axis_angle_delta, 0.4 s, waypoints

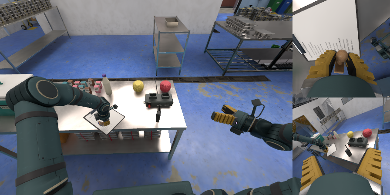R 394 -349 357, 78 59 -21, 52 -79 -32, 87. L 586 235 69, 11 16 -98, -88 -45 -17, 24. Camera 91 -7 774, 70 -6 -71, -9 -100 0

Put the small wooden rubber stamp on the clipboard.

right position: 0.0 0.0 0.0; rotation: -0.57 0.34 -0.75 0.1; gripper: 8.7
left position: 1.0 0.5 0.6; rotation: -0.80 -0.56 0.24 18.0; gripper: 0.2
